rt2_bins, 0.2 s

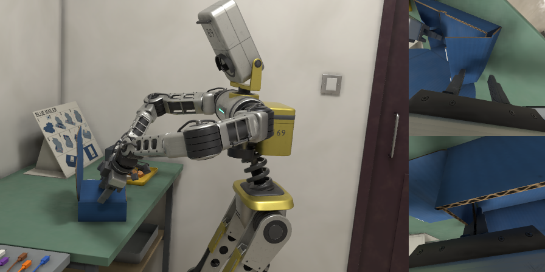R 532 -128 826, 56 0 -83, 0 100 0, 2. L 498 118 906, 42 -44 -79, 0 88 -48, 52. Base. Camera 457 1539 1376, -18 -96 -19, -98 17 7

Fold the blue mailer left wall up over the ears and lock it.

0 128 128 128 128 128 128 254 131 111 120 150 124 128 135 128 128 128
